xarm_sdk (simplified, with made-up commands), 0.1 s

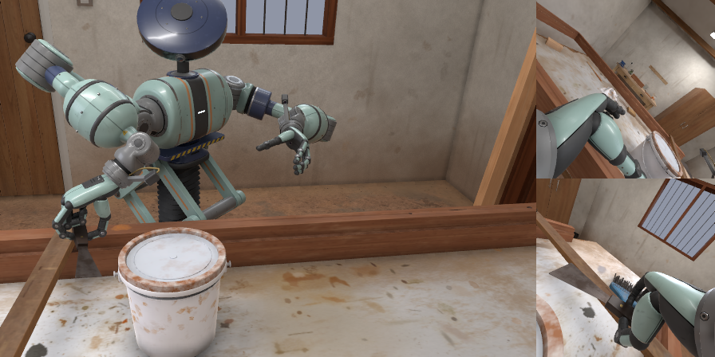R 359 -637 191, -5 -25 -97, -43 -87 24, 12, tips 18 27 108, 18 63 109, 6 44 63, -10 43 56. L 504 -143 261, -9 -98 -19, -99 8 7, 96, tips 15 12 123, 21 -106 124, 4 -107 125, -13 -107 122. Camera 1117 -1126 719, -50 76 -41, 83 56 4
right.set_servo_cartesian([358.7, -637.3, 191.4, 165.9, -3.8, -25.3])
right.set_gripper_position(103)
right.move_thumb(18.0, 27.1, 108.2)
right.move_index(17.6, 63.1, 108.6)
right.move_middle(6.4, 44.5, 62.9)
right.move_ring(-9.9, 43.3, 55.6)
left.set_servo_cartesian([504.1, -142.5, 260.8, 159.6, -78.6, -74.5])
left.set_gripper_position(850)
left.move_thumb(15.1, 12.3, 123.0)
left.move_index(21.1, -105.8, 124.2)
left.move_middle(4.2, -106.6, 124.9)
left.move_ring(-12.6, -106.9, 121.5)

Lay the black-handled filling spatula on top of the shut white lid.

right.set_servo_cartesian([391.3, -630.9, 209.1, 169.1, -6.6, -21.5])
right.set_gripper_position(0)
right.move_thumb(18.9, 48.7, 95.1)
right.move_index(21.7, 42.0, 95.8)
right.move_middle(6.5, 44.6, 62.9)
right.move_ring(-9.9, 43.3, 55.7)
left.set_servo_cartesian([504.0, -142.4, 260.9, 159.6, -78.6, -74.4])
left.move_thumb(15.0, 12.0, 123.1)
left.move_index(21.4, -105.8, 124.0)
left.move_middle(4.3, -106.5, 124.9)
